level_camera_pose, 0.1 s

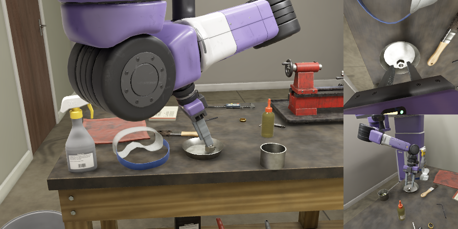R 91 457 1038, 37 92 11, -29 0 96, 41. Camera 504, -1 34 94, 100 3 0
R523614509537592511471500596041

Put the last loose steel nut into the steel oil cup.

R523619510
